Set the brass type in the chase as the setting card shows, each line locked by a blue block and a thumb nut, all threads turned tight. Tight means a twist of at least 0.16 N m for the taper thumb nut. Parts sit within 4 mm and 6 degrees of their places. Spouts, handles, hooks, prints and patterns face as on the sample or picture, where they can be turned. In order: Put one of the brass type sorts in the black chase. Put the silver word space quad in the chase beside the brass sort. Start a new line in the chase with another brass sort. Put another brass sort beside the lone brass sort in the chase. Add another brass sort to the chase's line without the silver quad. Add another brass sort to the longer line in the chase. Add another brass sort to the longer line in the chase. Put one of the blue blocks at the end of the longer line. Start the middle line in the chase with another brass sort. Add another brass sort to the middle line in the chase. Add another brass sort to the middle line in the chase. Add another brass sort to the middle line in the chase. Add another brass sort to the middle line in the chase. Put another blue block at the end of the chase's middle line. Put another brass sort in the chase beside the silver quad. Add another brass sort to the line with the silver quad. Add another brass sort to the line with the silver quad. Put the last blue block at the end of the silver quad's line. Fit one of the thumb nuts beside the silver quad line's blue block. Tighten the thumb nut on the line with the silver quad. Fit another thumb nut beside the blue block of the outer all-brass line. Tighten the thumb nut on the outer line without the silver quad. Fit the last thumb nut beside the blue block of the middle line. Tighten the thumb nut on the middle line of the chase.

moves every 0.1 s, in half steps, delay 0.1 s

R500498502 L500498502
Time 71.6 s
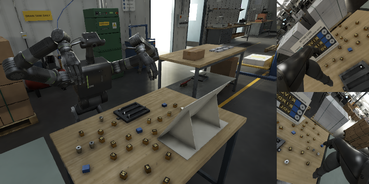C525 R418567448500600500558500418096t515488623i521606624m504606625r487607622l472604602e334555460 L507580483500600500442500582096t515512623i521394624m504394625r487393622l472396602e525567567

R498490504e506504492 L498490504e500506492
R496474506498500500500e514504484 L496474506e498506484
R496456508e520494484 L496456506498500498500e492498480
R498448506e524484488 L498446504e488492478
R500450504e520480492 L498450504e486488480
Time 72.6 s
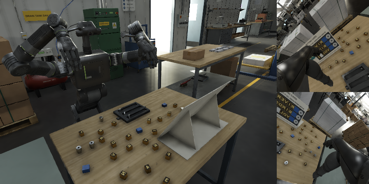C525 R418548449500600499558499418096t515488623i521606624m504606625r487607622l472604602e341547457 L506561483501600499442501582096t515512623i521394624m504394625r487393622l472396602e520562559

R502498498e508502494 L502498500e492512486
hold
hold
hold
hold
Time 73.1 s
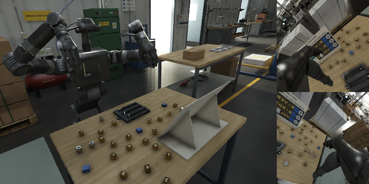C525 R418549448500600500558500418096t515488623i521606624m504606625r487607622l472604602e342547456 L507561483500600500442499582096t515512623i521394624m504394625r487393622l472396602e519564557

B502500504
B508500514
B517500530
R506500498500500502500 B525500545
B532500557
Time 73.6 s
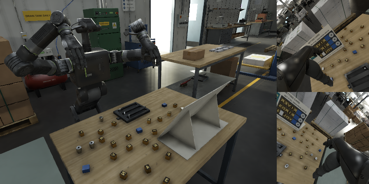C525 R427548447501600500563499422096t515488623i521606624m504606625r487607622l472604602e349547451 L514561487500600500437500578096t515512623i521394624m504394625r487393622l472396602e521564559

B537500565
B539501569
B539501570
B537501566
B534501560
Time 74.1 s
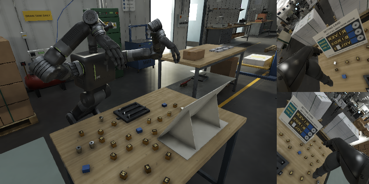C525 R471549441499600500580501440096t515488623i521606624m504606625r487607622l472604602e392547428 L545561502499600500420499560096t515512623i521394624m504394625r487393622l472396602e533564575

B528500550
B520500536
B511500521
hold
hold
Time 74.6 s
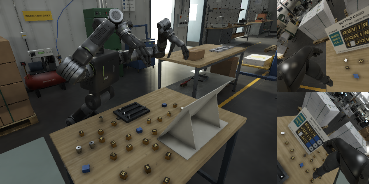C525 R496549445499600500588500452096t515488623i521606624m504606625r487607622l472604602e424547418 L561561515499600500412499548096t515512623i521394624m504394625r487393622l472396602e539564587

hold
hold
hold
hold
hold
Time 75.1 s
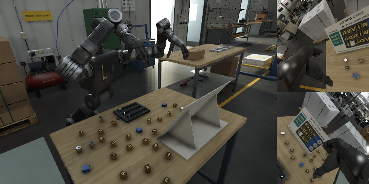C525 R495549444500600500588500452096t515488623i521606624m504606625r487607622l472604602e424547418 L560561515499600500412499548096t515512623i521394624m504394625r487393622l472396602e539564587

hold
hold
hold
L504498510
L512498524e499494528
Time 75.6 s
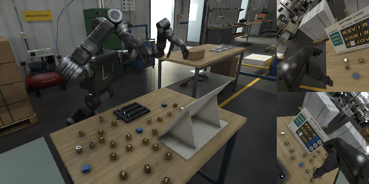C525 R495548445500600500588500452096t515488623i521606624m504606625r487607622l472604602e424547418 L560561515500600500412500548096t515512623i521394624m504394625r487393622l472396602e539564587

L521498544e497484556
L531498563e493478576
L541498581e488480586
L548498593e486496584
L552498599e487508572
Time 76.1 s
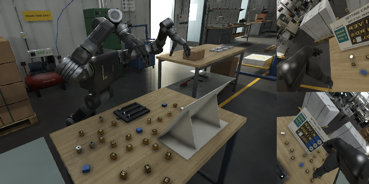C525 R495549445500600500588500452096t515488623i521606624m504606625r487607622l472604602e424547418 L568561530500600500412500548096t515512623i521394624m504394625r487393622l472396602e537560602

L550496595
L544498585500502498500
L535498569
L523496548
L513498528
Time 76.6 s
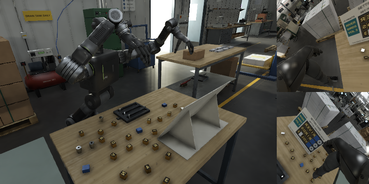C525 R496548445500600500588500452096t515488623i521606624m504606625r487607622l472604602e424547418 L581561553500600500413500549096t515512623i521394624m504394625r487393622l472396602e533563619

L506498512
L500498504
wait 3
L496496500
L494494500
hold
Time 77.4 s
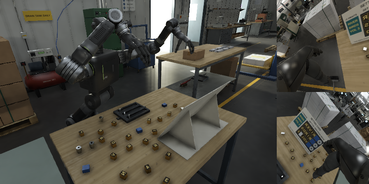C525 R496548445500600500588500452096t515488623i521606624m504606625r487607622l472604602e424547418 L582561555500600500413500549096t515512623i521394624m504394625r487393622l472396602e533563620

hold
hold
Rm500499500
Ri498500500m500485500r500492501l500499501
Ri496500500m500453485r500462496l502480507
Ri495500500m501445465r502437471l505448498
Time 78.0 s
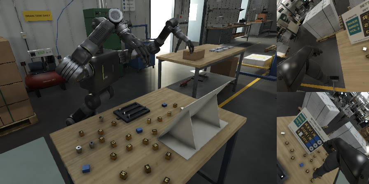C525 R496548445500600500588500452092t515488623i519606624m504584623r487592623l472599605e424547418 L582561555500600500413500549096t515512623i521394624m504394625r487393622l472396602e533563620

Rm502460454r502448450l507438471
Ri498500500m502483465r502475452l505460452
Rr501496474l502488464
Rl500501483
hold
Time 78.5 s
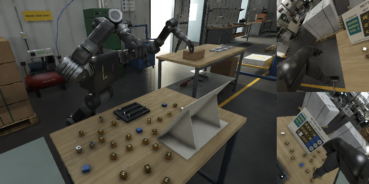C525 R495548445500600500588500452071t515488623i515605624m506543575r490540568l479538564e424547418 L582561555500600500413500549096t515512623i521394624m504394625r487393622l472396602e533563620

Rr500500499
R500500504502500498500l500500499
R502502508508500498500
R504504514512498496500e496504498
R508508520518498494500e488504496
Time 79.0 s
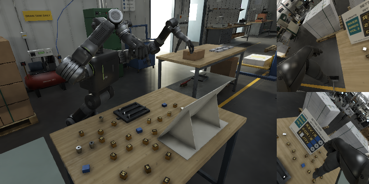C525 R497549447501600505588501452071t515488623i515606624m506543575r490540567l478539560e423548418 L582561555500600500413500549096t515512623i521394624m504394625r487393622l472396602e533563620

R509508528524498492500e488504496
R511508534530498493500e488508494
R511508540538500493500e486508494
R511504544546502491500e482508494 L498498500
R511500550552502491500e478512492
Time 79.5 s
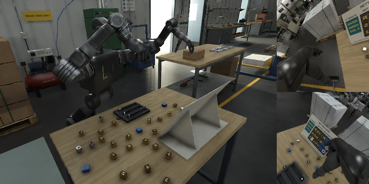C525 R500551456507595531588508454071t515488623i515606624m506543575r490540567l478539560e421549417 L582561555500600500413500549096t515512623i521394624m504394625r487393622l472396602e533563620

R509492552558504493500e480514492
R509484554566506495500e478514492
R509476552574510497500e476516492
R507464546582514499500e470516491
R507450534588518502500e470518491
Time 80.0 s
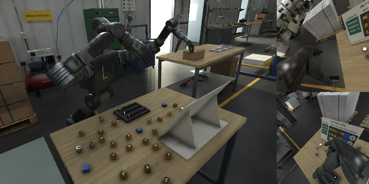C525 R504547472515560578586530460071t515488623i515606624m506543575r490540567l478539560e415552415 L582561555500600500413500549096t515512623i521394624m504394625r487393622l472396602e533563620

R510438520594520506500e466518491
R512432502600522510500e466516493
R514428478606524514500e464520493
R519426450612528516500e464518495
R521434422614530518500e462520495
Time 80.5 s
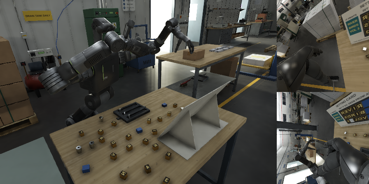C525 R508526473533478592576564488071t515488623i515606624m506543575r490540567l478539560e406557413 L582561555500600500413500549096t515512623i521394624m504394625r487393622l472396602e533563620

R522446394618532520500e464524495
R522466368622532522500e462522497
R519494348622534520500e462520499
R511522332624538520500
R499554324626540520500
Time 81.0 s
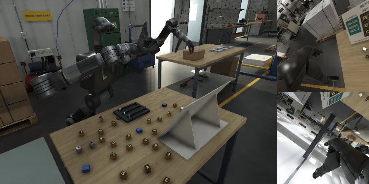C525 R516517431564423501568557546071t515488623i515606624m506543575r490540567l478539560e394563412 L582561555500600500413500549096t515512623i521394624m504394625r487393622l472396602e533563620

R485582318630542518500
R469606311636546514500
R453620315638548506500e470512503 Le502500500
R439622337632548496500e474506506
R427620361624552490500e476506506
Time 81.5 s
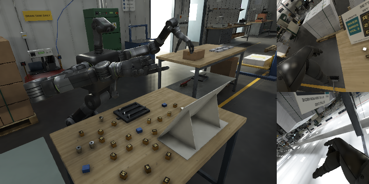C525 R508545383552481417585502553071t515488623i515606624m506543575r490540567l478539560e387566413 L582561555500600500413500549096t515512623i521394624m504394625r487393622l472396602e533563620

R420622387616554486500e480508506
R418620414606554482500e484510504
R415616434598556482500e482508506
R417606456588556482500e486506504
R418598473580558483500e484506504
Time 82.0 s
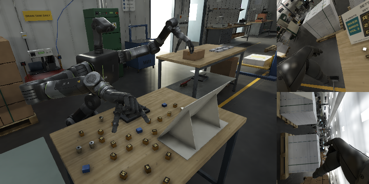C525 R485581358513566426592464485071t515488623i515606624m506543575r490540567l478539560e381569414 L582561555500600500413500549096t515512623i521394624m504394625r487393622l472396602e533563620

R426586487572556485500e488506504
R432574497564552487500e488506502
R440564503556548489500e490506502
R448552507546542493500e492504502
R458540511538536495500e492502500
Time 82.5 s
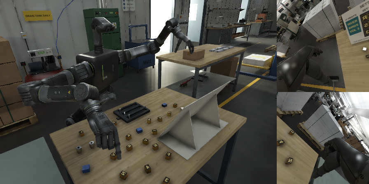C525 R466604357499597475566482427071t515488623i515606624m506543575r490540567l478539560e377571415 L582561555500600500413500549096t515512623i521394624m504394625r487393622l472396602e533563620

R464532511532530495500e494502500
R472524509524524496500e494502500
R480516508516518498500e498502500
R488508506510510500500e500500498
R496500504504504500500e500500498
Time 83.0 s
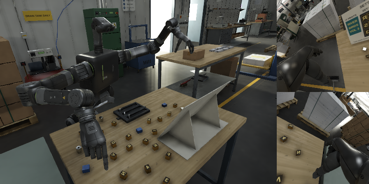C525 R458612360500600499546499411071t515488623i515606624m506543575r490540567l478539560e375571416 L582561555500600500413500549096t515512623i521394624m504394625r487393622l472396602e533563620

Re500500498
hold
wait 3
R498496504
R498494504
hold
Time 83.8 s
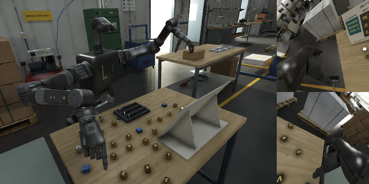C525 R458612361500600500545500411071t515488623i515606624m506543575r490540567l478539560e375571416 L582561555500600500413500549096t515512623i521394624m504394625r487393622l472396602e533563620

hold
R510502502502506496500t500501500i500499500
R526510500502514494500t500506502i500494502
R548520499504526488500t500511501i500489501
R570528497506538482500t500515501i500485501e558484483
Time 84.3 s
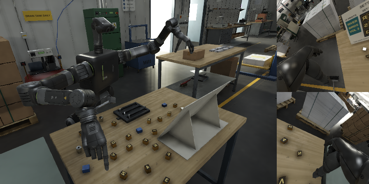C525 R460613360502600501541500409069t515490624i515604624m506543575r490540567l478539560e377571415 L582561555500600500413500549096t515512623i521394624m504394625r487393622l472396602e533563620

R590536496504548476500i500488500e578482481
R604542496503554472500t500510500i500489500e598488484
R608546498501558470500t500512500i500488500e612496488
R608544498499560470500t500512500i500489500
R608544500495560470500t500510500i500496500
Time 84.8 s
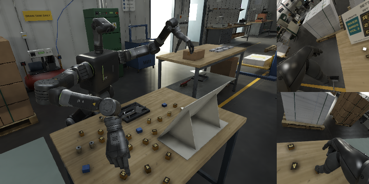C525 R486624359524597499497500400039t515509625i515582626m506543575r490540567l478539560e400568411 L582561555500600500413500549096t515512623i521394624m504394625r487393622l472396602e533563620

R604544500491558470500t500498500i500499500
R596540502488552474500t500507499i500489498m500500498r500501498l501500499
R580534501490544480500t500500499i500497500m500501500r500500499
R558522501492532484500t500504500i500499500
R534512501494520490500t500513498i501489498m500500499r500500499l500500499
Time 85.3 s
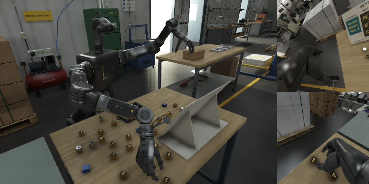C525 R515636357542587474448500415024t515518624i515572625m506544574r490540566l479539559e437577418 L582561555500600500413500549096t515512623i521394624m504394625r487393622l472396602e533563620

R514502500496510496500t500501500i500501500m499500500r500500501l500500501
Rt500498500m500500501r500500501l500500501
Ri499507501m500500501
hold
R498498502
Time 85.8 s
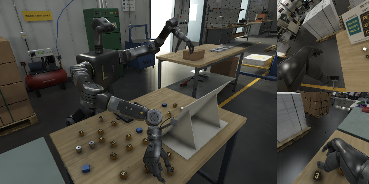C525 R518637357542585470442500418023t515520624i515573625m506544574r490540566l479539560e440578419 L582561555500600500413500549096t515512623i521394624m504394625r487393622l472396602e533563620

hold
hold
R500486504502492502500
R504474506504482504500e486478494
R506468512506466508500
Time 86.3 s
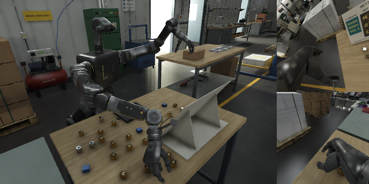C525 R519636358543586472446500416023t515520624i515573625m506544574r490540566l479539560e439576419 L582561555500600500413500549096t515512623i521394624m504394625r487393622l472396602e533563620

R510470518506450514500
R516480524506436520500
R519490528506428524500
R521496530504422526500e492492496
R523496530500420526500e500496500
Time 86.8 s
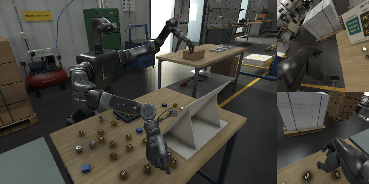C525 R522631364537593496489500401023t515520624i515573625m506544574r490540566l479539560e433573416 L582561555500600500413500549096t515512623i521394624m504394625r487393622l472396602e533563620

R521496532494420524500e506500500
R521496536490420524500
R521496536486422522500
R521498536486424520500
R517510530486436516500
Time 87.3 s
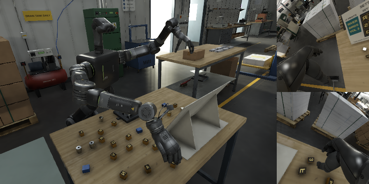C525 R528631373511599508559500419023t515520624i515573625m506544574r490540566l479539560e434573416 L582561555500600500413500549096t515512623i521394624m504394625r487393622l472396602e533563620

R512520524488450512500
R506526516490468506500
R502524510494482502500
R498514504
R498504502
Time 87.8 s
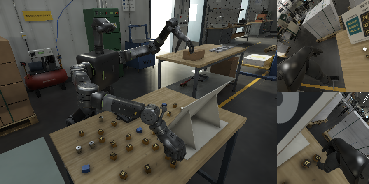C525 R531637378500600500586500449023t515520624i515573625m506544574r490540566l479539560e437577418 L582561555500600500413500549096t515512623i521394624m504394625r487393622l472396602e533563620

R498498502500500500500
hold
R498500500t500503500i500498500
R498510498t500505500i500496500
R498522498500502500500i500496500
R498526500t500504500i500496500e508508504
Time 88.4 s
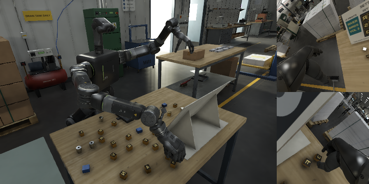C525 R531638378500600500586500449020t515522624i515572625m506543574r490540566l479539560e437578418 L582561555500600500413500549096t515512623i521394624m504394625r487393622l472396602e533563620

R498522500t500503500i500496500e506506504
R498510500t500503500i500496500e502504504
Rt500503500i500495500
R498498502t500503500i500495500
Rt500503500i500495500
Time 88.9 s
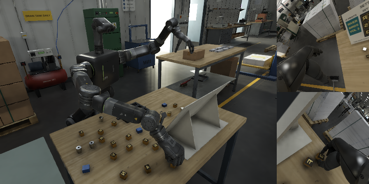C525 R531643378500600500586500449012t515527624i515566625m506543574r490540566l479539560e438580418 L582561555500600500413500549096t515512623i521394624m504394625r487393622l472396602e533563620

Rt499503500i500495500
Rt500504500i499500500
Rt500504499i500495498r500500499l500500499
Rt501509497i502490496m500500497r500500497l500500497
Rt501513496i502485495l501500497
